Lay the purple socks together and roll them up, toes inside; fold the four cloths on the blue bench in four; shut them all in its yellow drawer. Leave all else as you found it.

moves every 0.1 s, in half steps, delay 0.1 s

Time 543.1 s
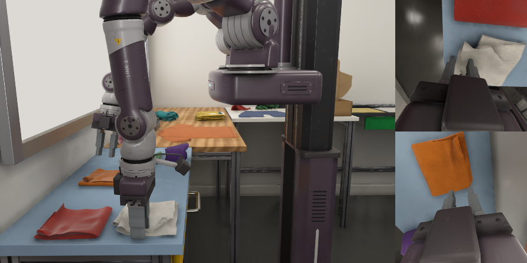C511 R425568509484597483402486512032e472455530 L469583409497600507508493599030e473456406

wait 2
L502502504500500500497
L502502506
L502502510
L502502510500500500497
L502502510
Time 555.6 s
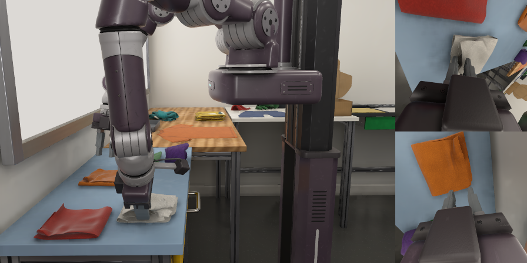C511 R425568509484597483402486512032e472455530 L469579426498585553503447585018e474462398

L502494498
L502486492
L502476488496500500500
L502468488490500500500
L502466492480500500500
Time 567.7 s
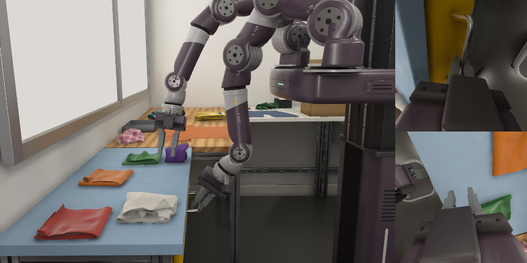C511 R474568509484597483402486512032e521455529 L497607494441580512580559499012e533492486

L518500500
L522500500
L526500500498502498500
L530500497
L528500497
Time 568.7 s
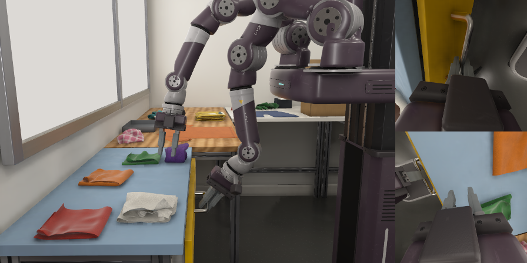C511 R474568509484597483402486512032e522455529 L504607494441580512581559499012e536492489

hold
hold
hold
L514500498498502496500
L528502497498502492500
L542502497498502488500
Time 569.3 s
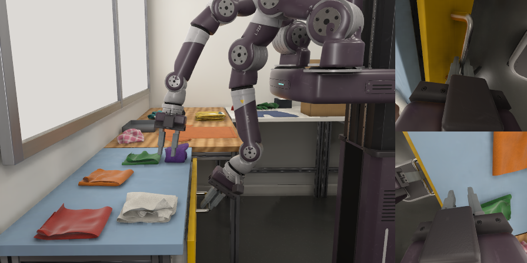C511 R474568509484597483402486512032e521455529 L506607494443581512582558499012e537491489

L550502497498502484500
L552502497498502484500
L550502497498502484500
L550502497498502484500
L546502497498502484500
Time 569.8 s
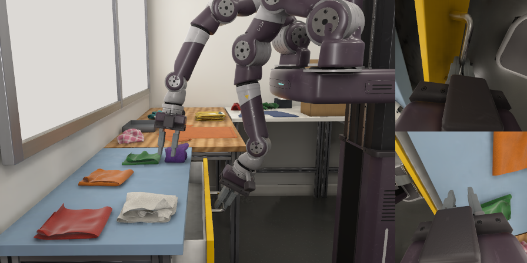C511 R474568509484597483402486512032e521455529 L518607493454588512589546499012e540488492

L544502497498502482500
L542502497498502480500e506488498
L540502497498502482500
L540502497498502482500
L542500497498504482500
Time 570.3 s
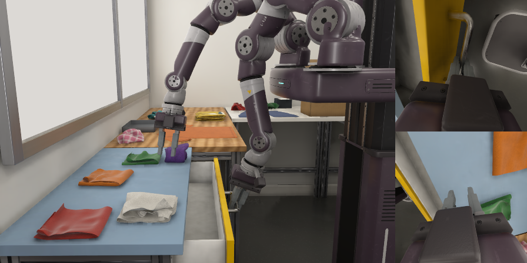C511 R474568509484597483402486512032e521455529 L529608493469594511595532499012e542484493

L540500499498504484500
L540500499498502482500
L540500499500502482500
L530500499500502486500
L520500498498502492500
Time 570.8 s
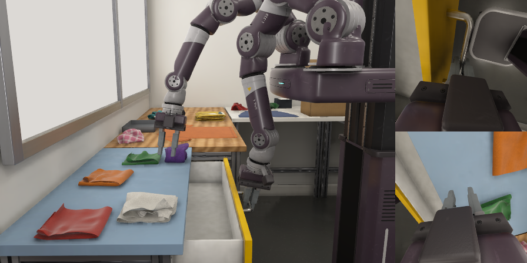C511 R474568509484597483402486512032e521455529 L539608493483598511598518498012e543483493

L510500498498502496500
hold
hold
hold
L502500500
Le488502512
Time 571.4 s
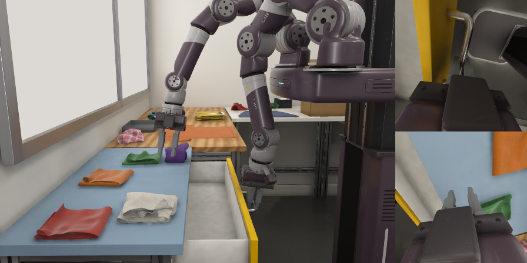C511 R474568509484597483402486512032e521455529 L541608493486598511599514498012e543483493

L504500500
L508500500500502498500e490502512
L512500500500502496500e492502510
L514500500498502496500e496500508
L516500500498504494500e500500506
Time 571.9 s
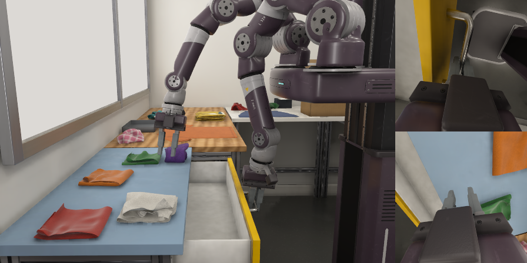C511 R474568509484597483402486512032e521455529 L543608493488599511599512499012e541483496

L516500500
L514498500500502496500
L514498500500502496500
L514498500498502494500
L514498500
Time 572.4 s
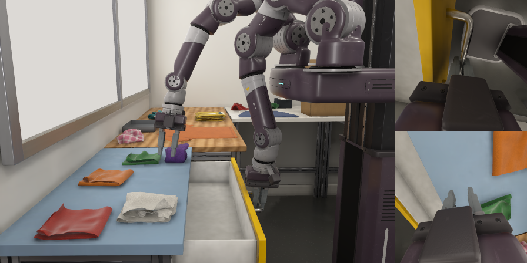C511 R474568509484597483402486512032e521455529 L547608493493599511600507498012e542483497

L514498500500502496500
L516498500500502496500
L516498500500502494500
L514498500
L514498500500504496500
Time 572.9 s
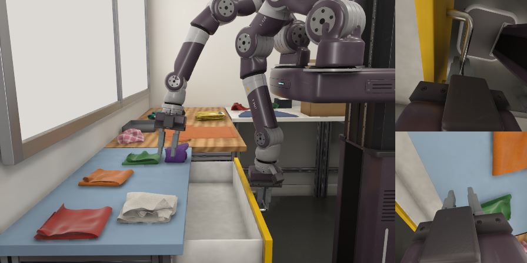C511 R474568509484597483402486512032e521455529 L550608493497599511600504499012e543483498

L514498500498504496500
L516498500498502494500
L516500500
L510500500500502498500
hold
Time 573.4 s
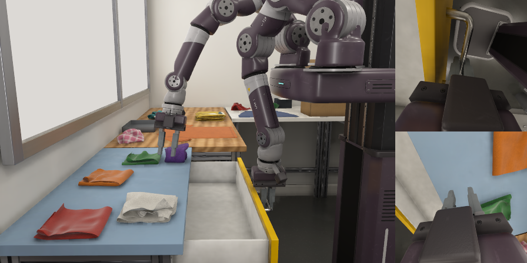C511 R474568509484597483402486512032e521455529 L553608493500599510600500498012e544483499

hold
R502498500500500500540 L502500500500502498511
R502498500500500500540
R502498500500500500540 L502498500500502500500
R502498500500500500526 L502498500
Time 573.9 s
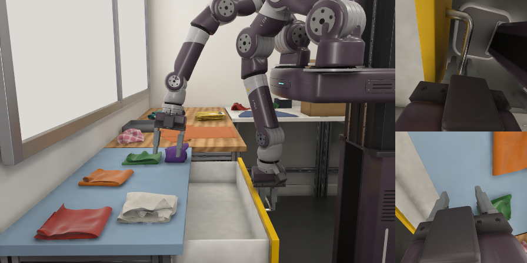C511 R474568509484597483402486512072e521455529 L553608493501599510600499498023e543483499

hold
hold
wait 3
R504496504498506502500 L502494498
R506492514498514504500 L502486496
R510488524496522508500 L500478494
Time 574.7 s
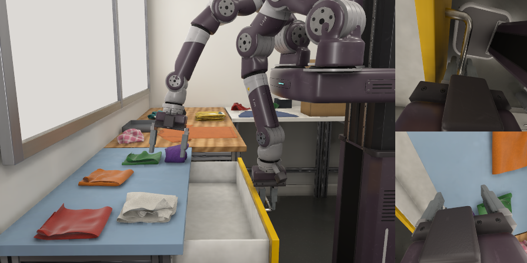C511 R475568511482597483403485517090e522454530 L553607492501599510600499497023e543482498

R513484530494528510500 L500472494e488476504
R515484532492530508500 L502468492500500498500e482474502
R513484532494530508500 L502468490500500496500
R513486534494530508500 L500470488500498494500
R515486534494532510500 L500472486500498490500
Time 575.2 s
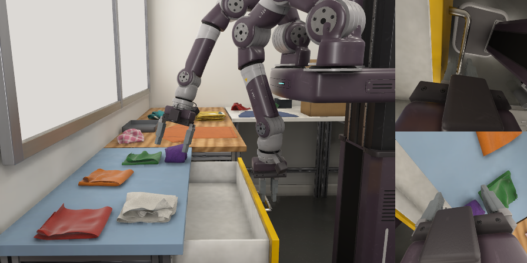C511 R477564518471594483411480541090e530451535 L553599490503599510600497497023e540476498

R515486532494532510500 L500472484500498490500
R513486532494530508500 L500470484500498490500
R513488528494526506500 L500474484500498490500
R510494524494524504500 L498478488500498492500
R510498520492524502500 L498480488498498492500
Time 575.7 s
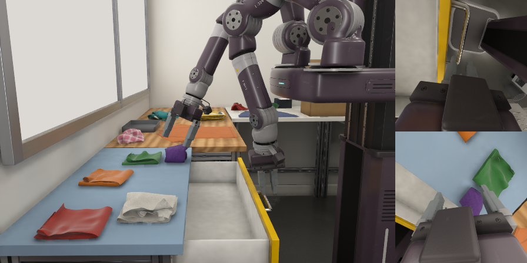C511 R481561528459591487429478567090e543451540 L552591486512599511599488500023e531468490

R512500522492526502500e498490508 L496478486498498492500
R516502524490528500500e496490508 L494476482500496492500
R517508530488536500500e494494510 L486478482500494498500
R519512532488536500500e498502510 L484484480498492502500
R513502530490532500500e502498510 L482484482498490504500
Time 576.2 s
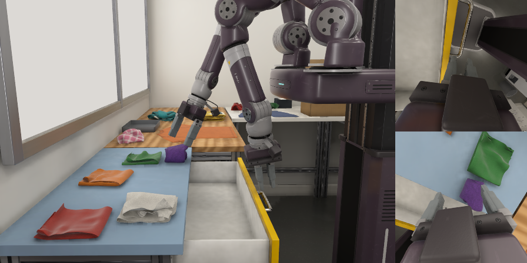C511 R484562534456589490450485585090e543450543 L549586481516598510599484504023e526462483

R514502526490532498500e502498510 L480486482498490506500
R514502524488532498500e502498510 L478486480498490506500
R512502524488532500500e502498510 L476486480498490506500
R514504526490532500500e502500508 L478486480498490506500
R514502524492530500500e502500508 L480488482498492504500
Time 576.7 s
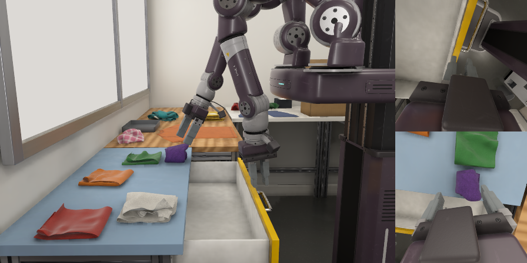C511 R487563541454589493478496597090e544449545 L543582476510599511598489514023e525457475

R510500520492524500500 L484490486498494504500
R508500516494516500500 L488492490498494504500
R506500508496508500500 L494494494
hold
hold
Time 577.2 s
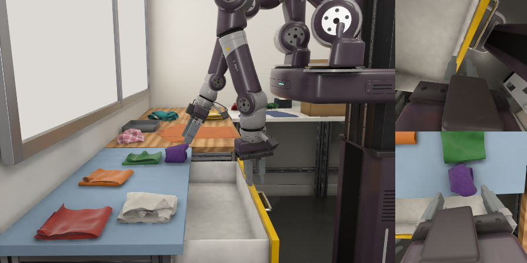C511 R489563545453588495491501600090e543449547 L540580474507599510598491518023e524455472

hold
hold
hold
R502498498
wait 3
R504498498
R506500496500500498500
R510502496498500496500
R514506494498500492500e496498500
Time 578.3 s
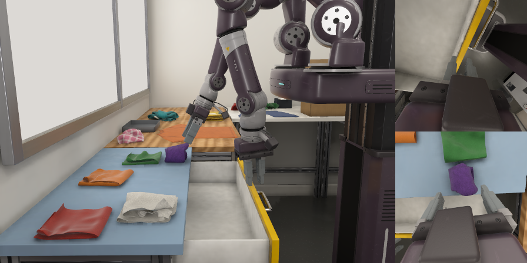C511 R489564544454589495491501600090e543449546 L540580474507599510598491518023e525455472

R518508492498498490500e498500500
R522508492498498488500e498500500
R526508496498500488500e494498502
R530510499500500486500e494500502
R530512503502500484500e492502502
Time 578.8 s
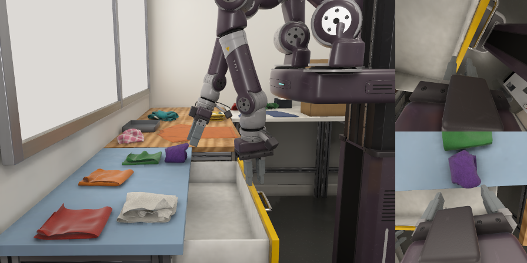C511 R496567543465593493490504599090e542449546 L540580474507599510598491518023e524455472

R530512509504500484500e490502500
R528510515508502484500e488500500
R524508522512502486500
R518506526514502490500
R513502530514504496500
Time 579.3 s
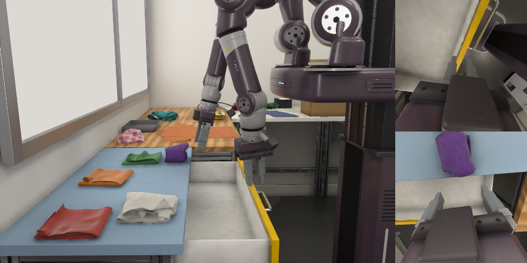C511 R502570547478598501492498600090e539448547 L540580474507599510598491518023e524455472

R501500530514504500500e502504498
R493496528514502504500e500504498
R484494524512502508500e498504498
R474492516510502514500e498504498
R470492507506500516500
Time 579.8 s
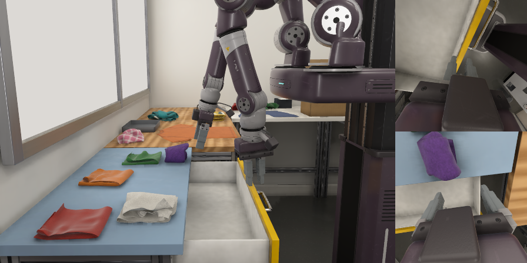C511 R499569555473596512495486599090e539449547 L540580474507599510598491518023e524455472

R468492499500498516500
R468490491496498516500
R470490483492498516500
R474492476490496516500
R480494474488496512500
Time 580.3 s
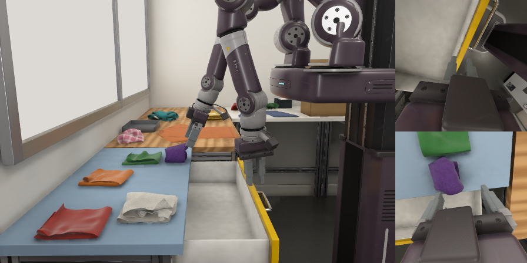C511 R490567552459591508495489599090e542451546 L540580474507599510598491518023e524455472

R484494474488496510500
R490494474488496508500
R494494476488496506500
R496496480490498502500
R500498486494498502500
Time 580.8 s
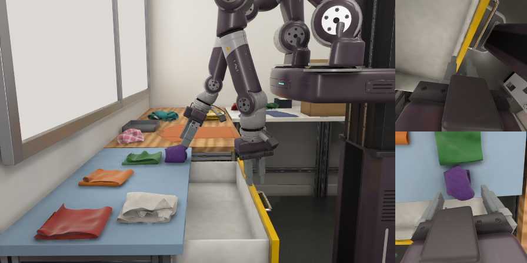C511 R487566546454589498492499600090e541452546 L540580474507599510598491518023e525455472

R500498492496498502500
hold
hold
hold
hold
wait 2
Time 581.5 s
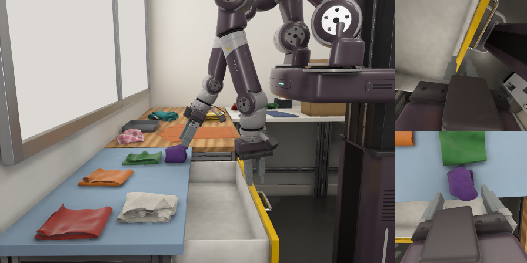C511 R486566545453588496491500600090e540451547 L540580474507599510598491518023e524455472

hold
R502498502
hold
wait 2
R494506498500500500504
R486514498
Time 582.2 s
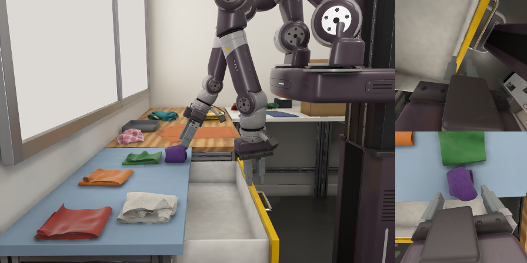C511 R486567545453588496491500600092e540452547 L540580474507599510598491518023e524455472

R480518500e472518499
R478522500502500500500e464518499
R478526500e462522499
R482530498e474528498 Le498500500
R486530498
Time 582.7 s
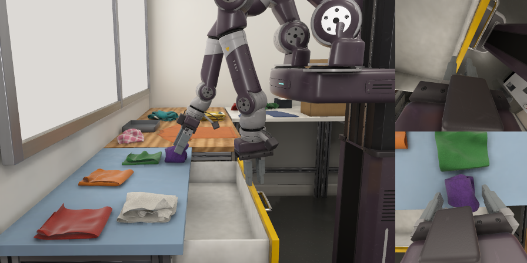C511 R480574545454589496491500600094e531458547 L540580474507599510598491518023e524455472

R492530500
R494524500
R498518500
R500510498
hold
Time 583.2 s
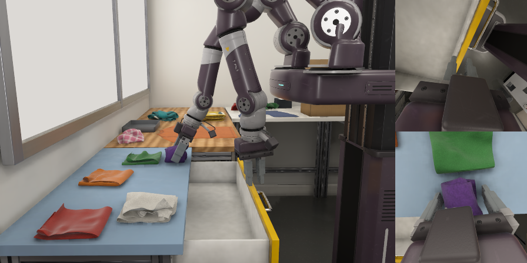C511 R478581545454588496491500600094e529464547 L540580474507599510598491518023e524455472

hold
hold
hold
R502498500500500500494
hold
R502498500500500500494
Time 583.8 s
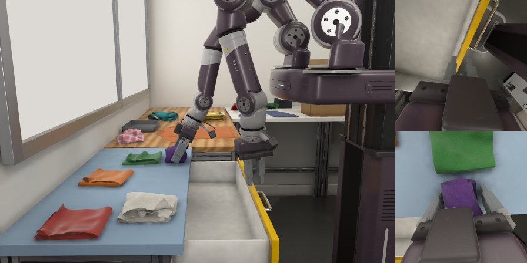C511 R478581545453588496491500600088e529465546 L540580474507599510598491518023e524455472

hold
R502498500500500500494
hold
R502498500500500500494
hold
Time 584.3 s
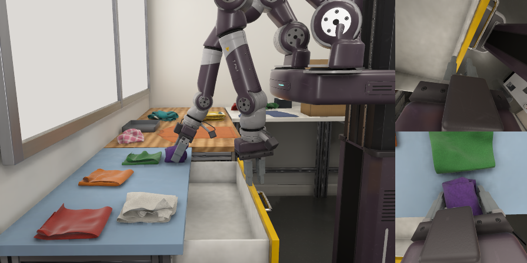C511 R478581545454589496491500600069e529465547 L540580474507599510598491518023e524455472

R502498500500500500497
hold
R502498498500500500497
hold
hold
